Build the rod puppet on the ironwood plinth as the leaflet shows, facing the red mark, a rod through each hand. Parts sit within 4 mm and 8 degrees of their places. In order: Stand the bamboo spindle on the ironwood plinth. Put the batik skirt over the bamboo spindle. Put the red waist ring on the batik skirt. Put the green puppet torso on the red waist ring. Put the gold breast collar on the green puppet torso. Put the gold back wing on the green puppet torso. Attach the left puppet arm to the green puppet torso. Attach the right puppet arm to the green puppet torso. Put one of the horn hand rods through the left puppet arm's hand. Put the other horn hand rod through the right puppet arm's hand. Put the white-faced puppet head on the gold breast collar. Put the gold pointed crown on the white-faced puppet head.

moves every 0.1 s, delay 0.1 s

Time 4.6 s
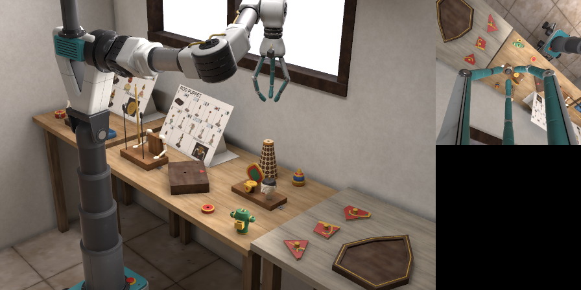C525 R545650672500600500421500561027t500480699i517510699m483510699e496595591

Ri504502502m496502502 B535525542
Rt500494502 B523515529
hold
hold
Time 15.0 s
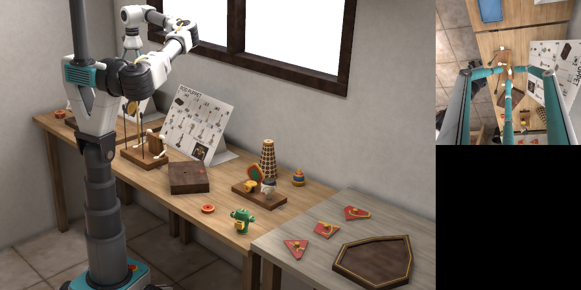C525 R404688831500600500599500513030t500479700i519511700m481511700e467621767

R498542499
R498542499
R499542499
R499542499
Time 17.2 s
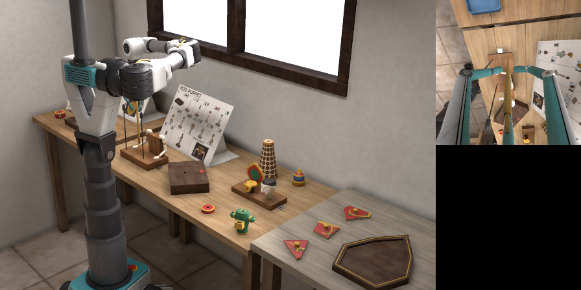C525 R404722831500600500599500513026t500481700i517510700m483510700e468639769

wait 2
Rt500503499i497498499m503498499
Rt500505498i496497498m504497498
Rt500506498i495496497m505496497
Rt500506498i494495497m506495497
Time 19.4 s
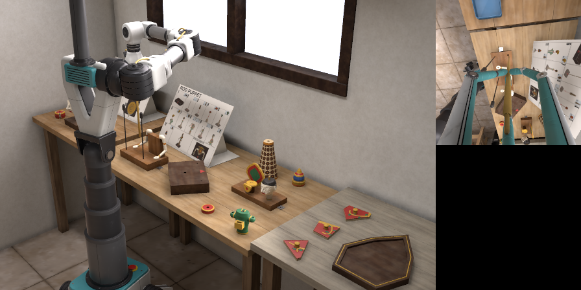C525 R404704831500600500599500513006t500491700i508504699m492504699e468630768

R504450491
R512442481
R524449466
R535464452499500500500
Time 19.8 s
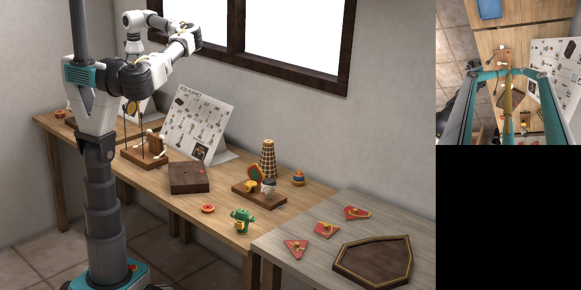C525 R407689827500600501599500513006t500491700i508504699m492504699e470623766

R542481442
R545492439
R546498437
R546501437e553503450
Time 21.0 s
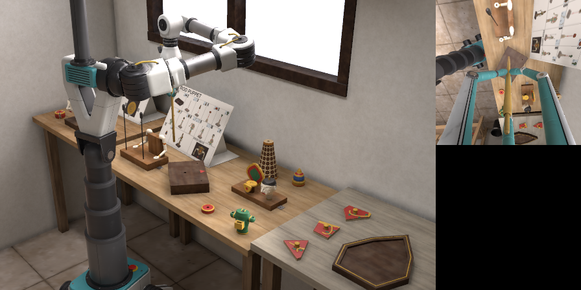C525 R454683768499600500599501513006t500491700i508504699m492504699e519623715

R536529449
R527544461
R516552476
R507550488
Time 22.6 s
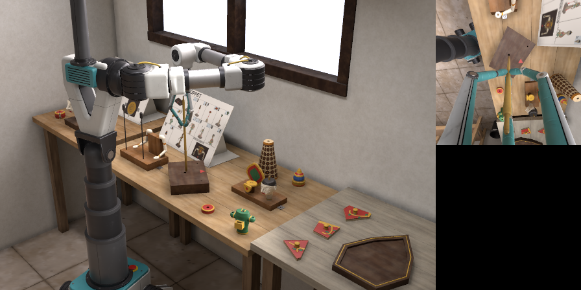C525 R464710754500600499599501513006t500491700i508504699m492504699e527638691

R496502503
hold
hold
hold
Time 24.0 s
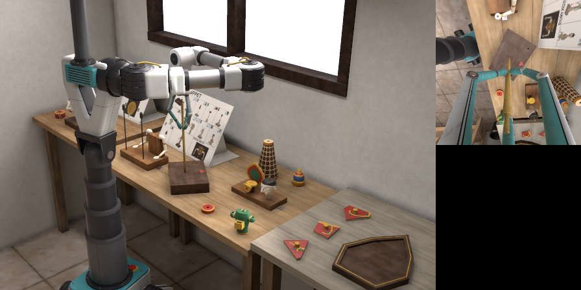C525 R463714755499600499599501513006t500491700i508504699m492504699e526640694

R499506500
R498506499
R498506499
R498506499
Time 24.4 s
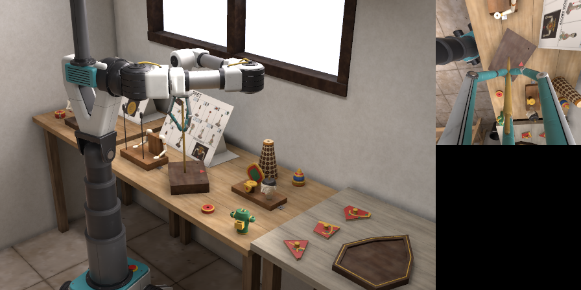C525 R464716755500600499599501513006t500491700i508504699m492504699e526641694

R498506500
R499506500
R498506500
R498506500
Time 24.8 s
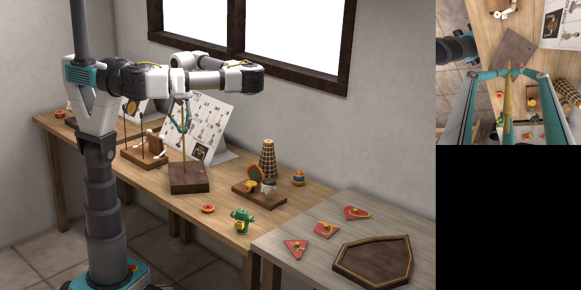C525 R463718755499600499599501513006t500491700i508504699m492504699e526642694

R498506500
R499505500
hold
hold
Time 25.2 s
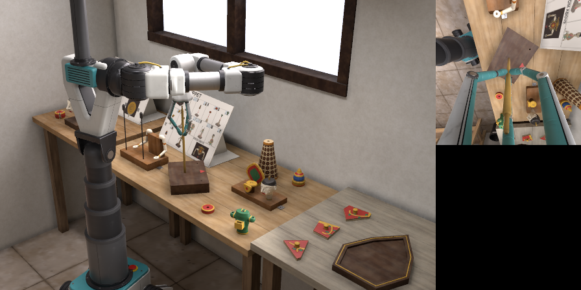C525 R463721755499600499599501513006t500491700i508504699m492504699e526643694

R498499500
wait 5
Rt500501500i499500500m501500500
Rt500501500i499500500m501500500
Rt500499500i501500500m499500500
Rt500499500i501500500m499500500
Rt500498500i502501500m498501500
Rt500497500i502501500m498501500
Rt500496500i503502500m497502500
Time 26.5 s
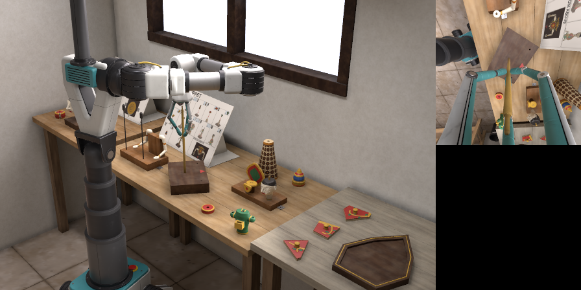C525 R463721755499600499599501513012t500488700i511506700m489506700e526643694

hold
hold
hold
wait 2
R499483499t500497500i502501500m498502500
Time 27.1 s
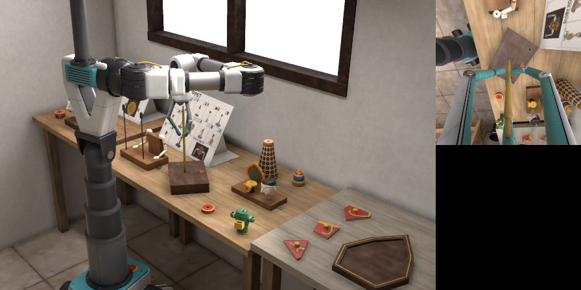C525 R463721755499600499599501513017t500485700i513507700m487507700e526643694

R499465499t500492500i507504500m493504500
R499444500t500487500i512507500m489507500
R498431500t500484500i514508500m486508500
R498422500t500485499i514508499m486508499e498466498
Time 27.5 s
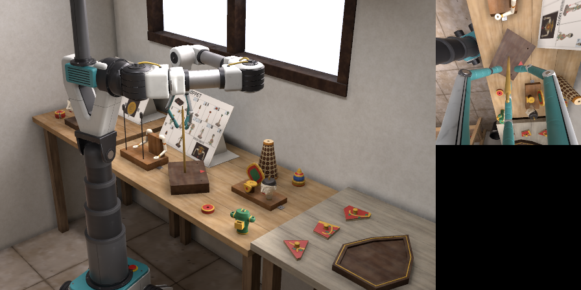C525 R464709755499600499599501513038t500474700i522513700m478513700e526640693

R502422500
R520437502
R540458505t500499500i501501500m499501500
R559486507
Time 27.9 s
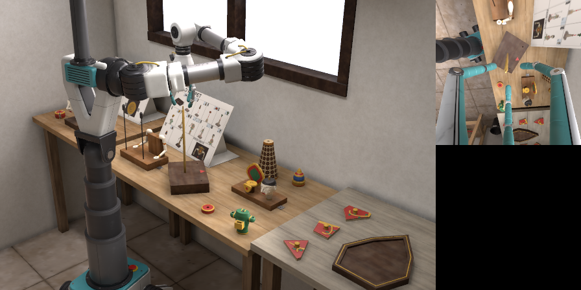C525 R467686756500600499599500513064t500462699i533519699m467519699e526629693

R568508508
R572523508
R573529508
R573530509e500512475
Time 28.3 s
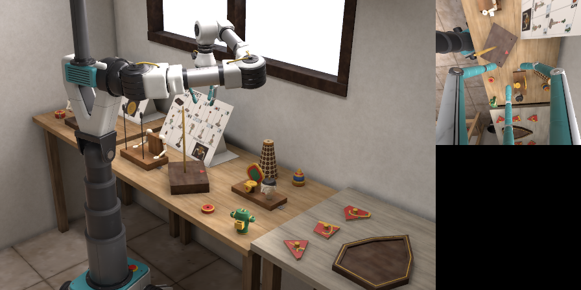C525 R490688759499600499599502513064t500462699i533519699m467519699e527632682

R573530509
R573530509501500498500
R573530509
R573530508
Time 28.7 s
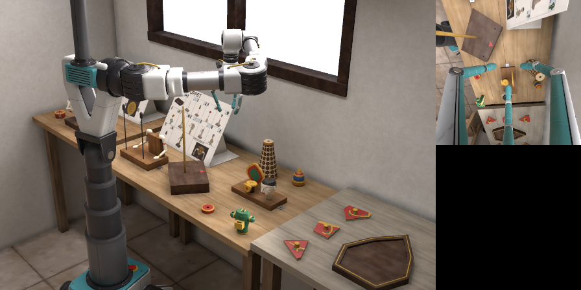C525 R514698763499600499599502513064t500462699i533519699m467519699e527636676

R573529509
R572530509
R569531509
R556535507
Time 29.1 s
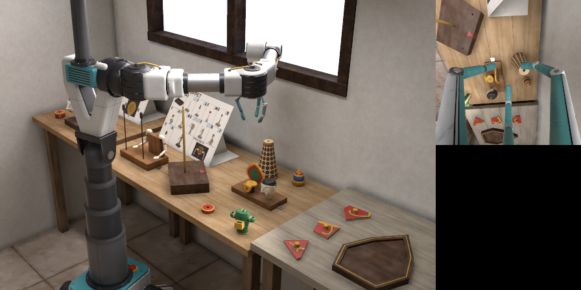C525 R539709766499600499599501513064t500462699i533519699m467519699e527639678

R541538504
R522535503
R510528501
R502517500
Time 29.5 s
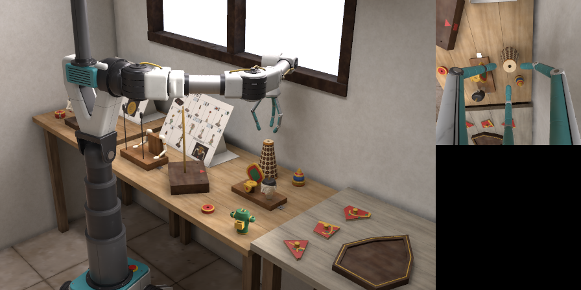C525 R553721768499600499599501513064t500462699i533519699m467519699e527644683

R499507500
hold
hold
hold
hold
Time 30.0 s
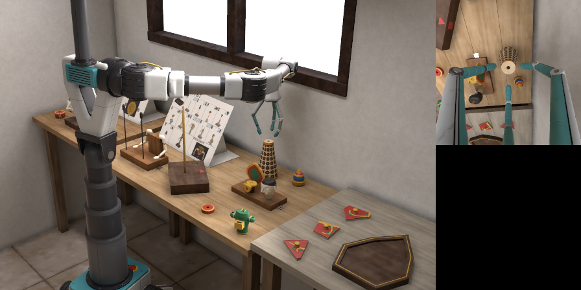C525 R554724768500600499599500513064t500462699i533519699m467519699e527645683

hold
R498508500e500501502
R498517500
R498525500
R499527499
R499524499
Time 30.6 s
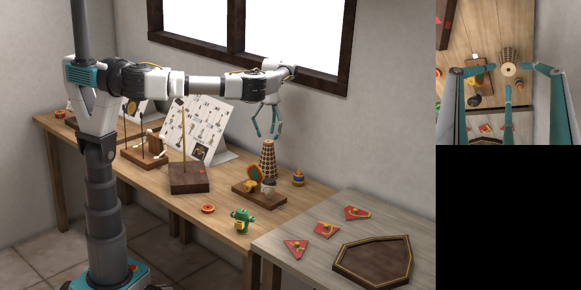C525 R554729768500600499599500513064t500462699i533519699m467519699e527646683

R499518499
R498510500
R498504500
hold
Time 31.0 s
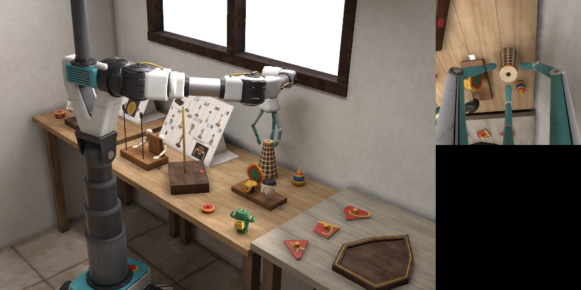C525 R554736768500600499599500513064t500462699i533519699m467519699e527649684

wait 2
Rt500502500i498499500m502499500
Rt500505500i496498500m504497500
Ri496498500
Rt500505500i496498500m504498500
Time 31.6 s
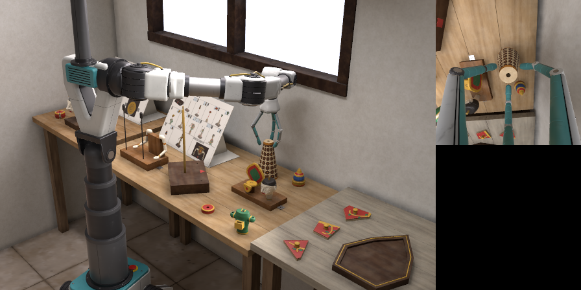C525 R554737768500600500599500513060t500464699i531518699m468518699e527649684

Rt500505500i496497500m504498500
Rt500505500i496497500m504498500
Rt500505500i496497500m504498500
Rt500504500i496498500m504498500
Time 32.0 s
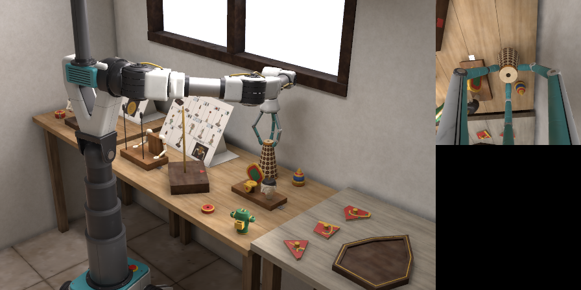C525 R554737768500600500599500513048t500471699i526515699m473516699e527649684

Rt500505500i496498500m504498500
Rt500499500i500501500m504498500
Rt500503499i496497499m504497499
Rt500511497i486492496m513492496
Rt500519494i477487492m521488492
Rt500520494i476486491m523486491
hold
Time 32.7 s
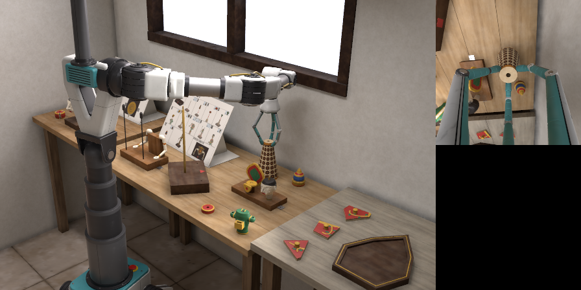C525 R554737768500600500599500513039t500475699i522513699m478513699e527649684

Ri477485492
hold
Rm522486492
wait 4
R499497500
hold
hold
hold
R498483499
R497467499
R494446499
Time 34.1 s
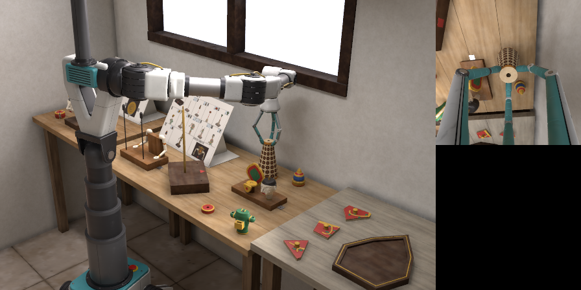C525 R554735768500600499599500513038t500475699i522513699m478513699e527649684

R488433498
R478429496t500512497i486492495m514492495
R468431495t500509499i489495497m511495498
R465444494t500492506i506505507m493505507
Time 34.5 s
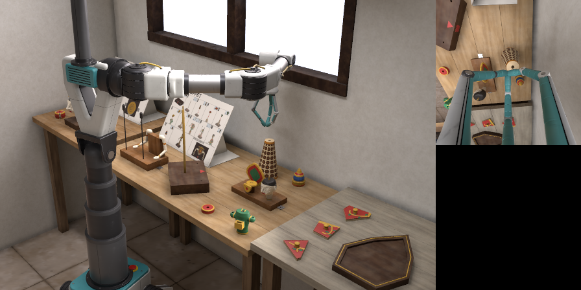C525 R548711767500600500599500513000t500493695i505501694m496502694e527641680

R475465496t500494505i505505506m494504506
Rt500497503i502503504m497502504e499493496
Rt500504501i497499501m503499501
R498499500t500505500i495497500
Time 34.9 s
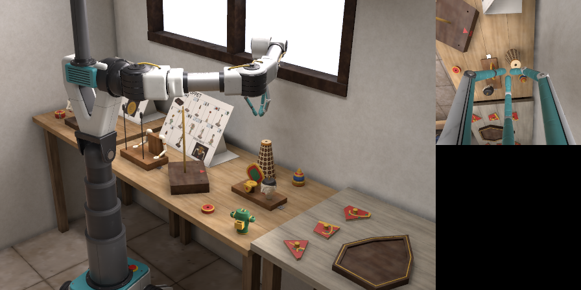C525 R542703766500600500599500513007t500489700i508505700m492504700e527638679

Rt500505500i495497500m505498500
Rt500501500i502501500m499501500
R501504500t500493500i508504500m494504500
R504511500t500487500i512507500m489507500
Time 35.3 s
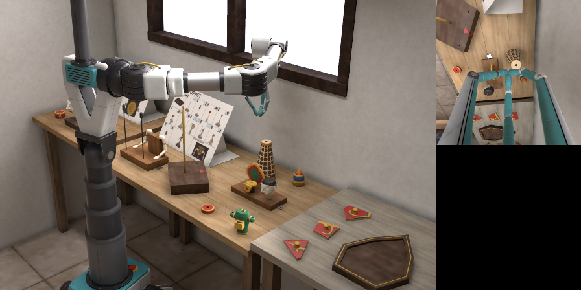C525 R542703766500600500599500513003t500492700i506504700m493504700e527638679

R506518500t500484500i515508500m486508500
R507521500t500484500i515509500m485509500
R507522500t500484500i515509500m484509500
R508522501t500487500i511507500m488507500
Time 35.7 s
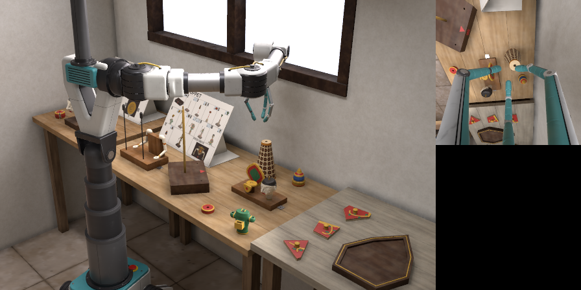C525 R545709766500600499599500513043t500472700i524514700m476514700e527639679

R508522500
R508522501
R508522500
R507522501
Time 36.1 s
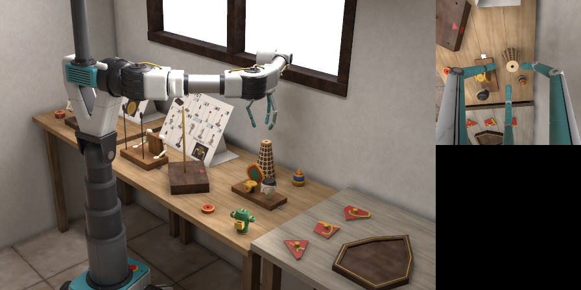C525 R548717767500600499599500513064t500461700i533519700m467519700e527642680

R507520501
R506519501
R504513500
R502507500
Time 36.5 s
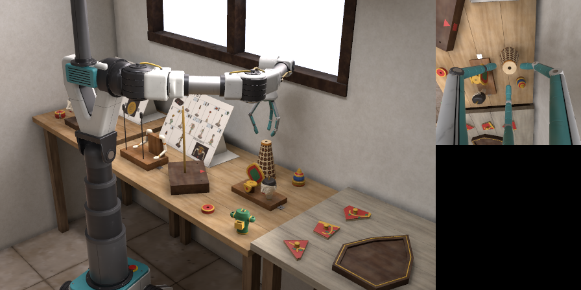C525 R551724767500600499599500513064t500461700i533519700m467519700e527645681

hold
hold
hold
R498512499
R498525499
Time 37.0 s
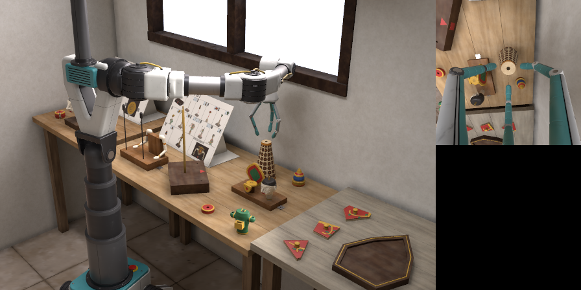C525 R551725767500600500599500513064t500461700i533519700m467519700e527645681

R498531499
R499527500501500500500
R499517500
hold
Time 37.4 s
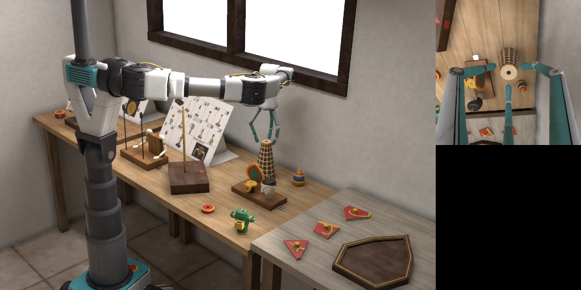C525 R551734767500600499599500513064t500461700i533519700m467519700e527648682

hold
hold
hold
Rt500505500i495497500m505497500
hold
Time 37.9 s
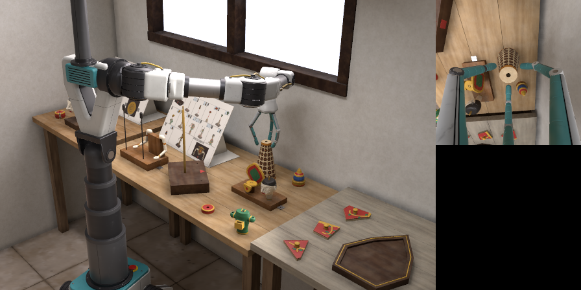C525 R551737767500600500599500513064t500461700i533519700m467519700e527649682

Rt500505500i495497500m505497500
Rt500506500i495497500m505497500
Ri495497500m505497500
Rt500506500i495497500m505497500
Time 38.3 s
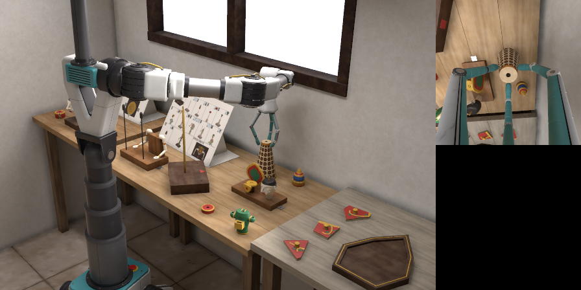C525 R551736767500600500599500513050t500468700i527516700m473516700e527649682

Rt500506500i495497500m505497500
Rt500506500i499499500m505497500
Rt500504499i493496498m506496498
Rt500511496i484490494m515491494
Rt500517494i476486491m522487491
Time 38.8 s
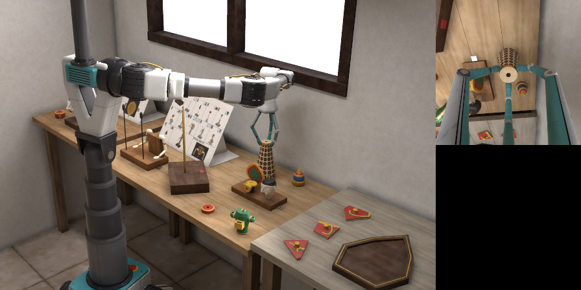C525 R551736767500600500599500513040t500474700i523513700m478513700e527649682

Rt500514496i481489494m518489494
hold
Ri482489494
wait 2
R498484499
R497468499
R494447499t500514496i481488493m518489494
R488434498t500516495i478487492m521487492e501477494
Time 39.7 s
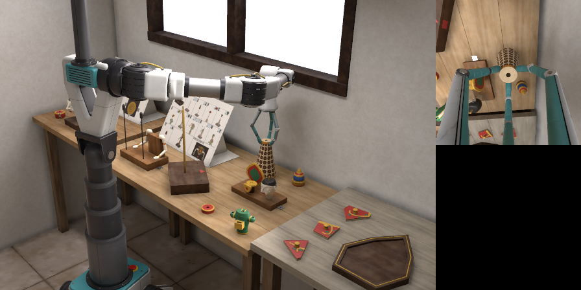C525 R551733767500600500599500513038t500474699i522513700m478513699e527648681

R479428497t500518494i476485491m523486491
R469428496t500519495i475485491m525485491
R459434494t500519495
R451439492
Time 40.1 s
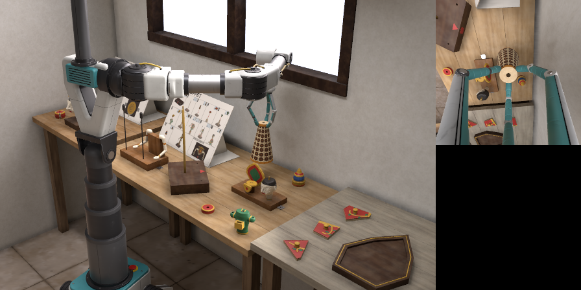C525 R546712766500600501599500513038t500475699i522513700m478513699e527641678

R445443491
R443444491
R443445491
R443446491
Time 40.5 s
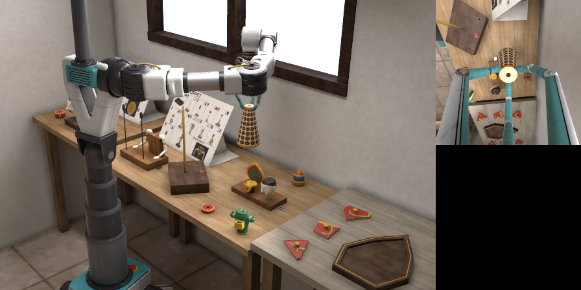C525 R530692763500600501599499513038t500475699i522513700m479513699e527635675

R443446491e499483504
R443446491e498479508
R442446491e497475510
R442446491e495469510
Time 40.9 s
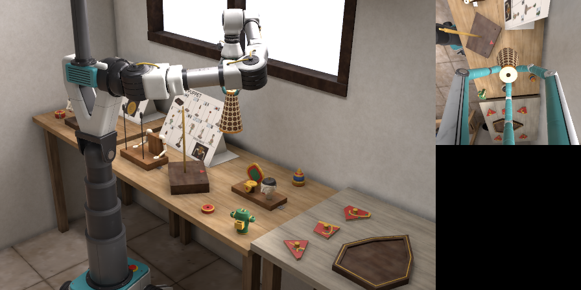C525 R511675760500600501599499513038t500475699i522513700m479513699e526630677

R443447491e492461509
R445448491e489454505
R451453492e489459504
R458460493e488463502
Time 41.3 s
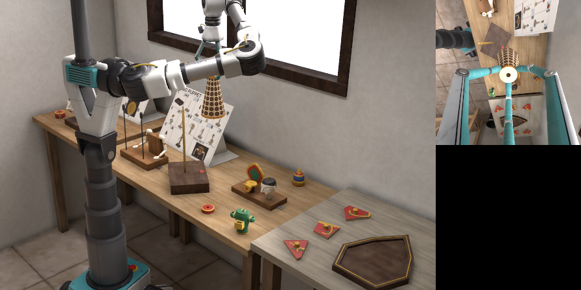C525 R493657757500600500599499513038t500475699i522513700m479513699e524617681

R468469495e491474501
R476478496e493482502
R485486498
hold
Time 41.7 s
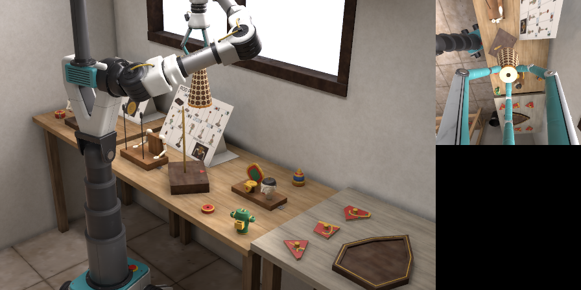C525 R481646755500600500599500513038t500475699i522513700m479513699e520606683

hold
Ri475484491m524485491
hold
R498498499
hold
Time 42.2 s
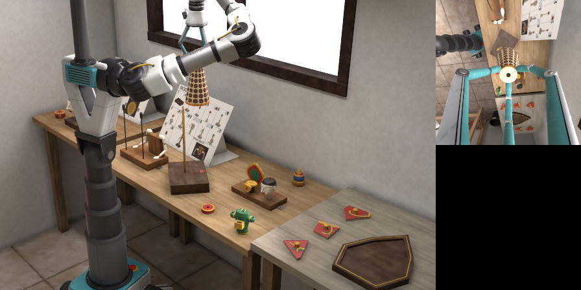C525 R479645755500600500599500513038t500475699i522513700m479513699e520605683

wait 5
R486499499
R474500499500500499500
R463501500
R461501500501500499500
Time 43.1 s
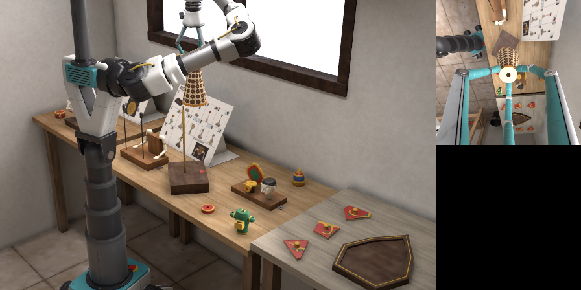C525 R475645754500600500599500513038t500475699i522513700m479513699e520604685

R466503500
R474504499e497495504
R484503499
hold
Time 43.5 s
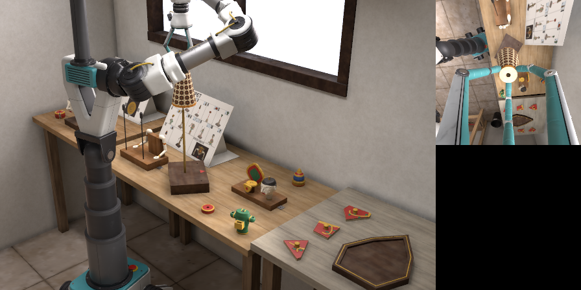C525 R465647755501600501599499513038t500475699i522513700m479513699e518601689

hold
hold
R498498500
R498500500
R498502500
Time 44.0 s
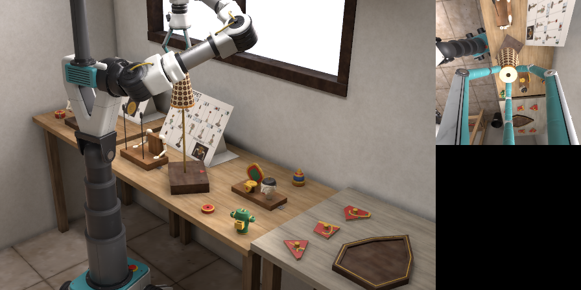C525 R464647754501600501599499513038t500475699i522513700m479513699e518600689

R498504500
R498505500
R498506500
R498506499
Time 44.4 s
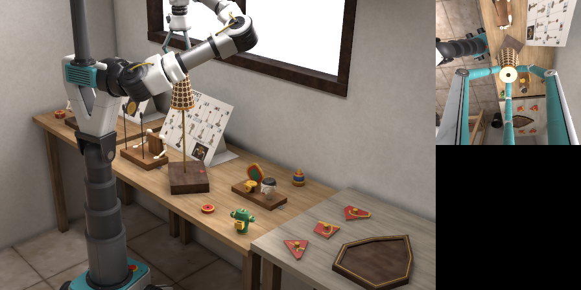C525 R464649755501600501599499513038t500475699i522513700m479513699e518601689

R498506499
R498505499
R498504500
R498503500
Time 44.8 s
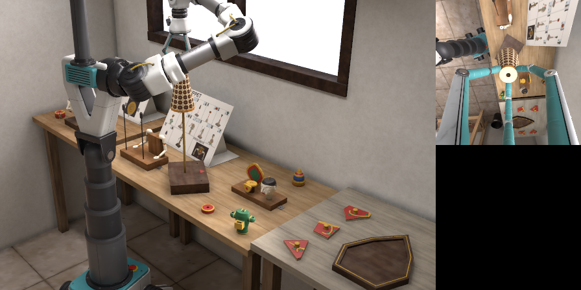C525 R464652754501600501599499513038t500475699i522513700m479513699e518602689

R498502500
R498502499
R498502499t500518495i476483490m524484490
R498502499
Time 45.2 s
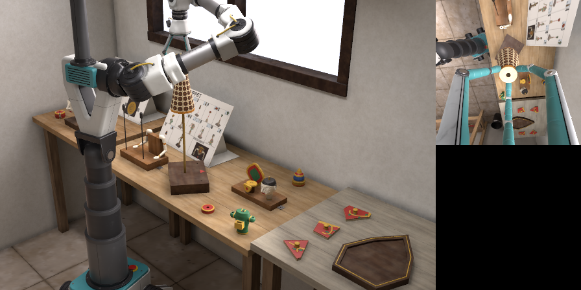C525 R464653755501600501599499513038t500475699i522513700m479513699e519603689

R498498500
hold
Ri475485491
hold
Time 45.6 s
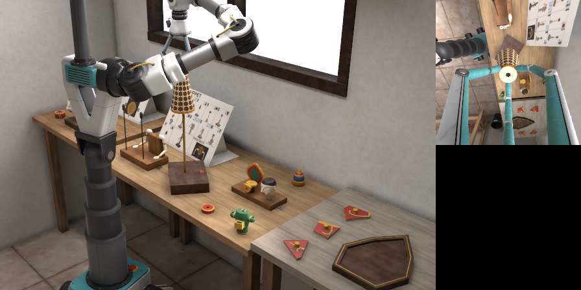C525 R464653755501600501599499513038t500474699i522512699m479512699e519603689

hold
hold
R499486500
R499475498
R496472490
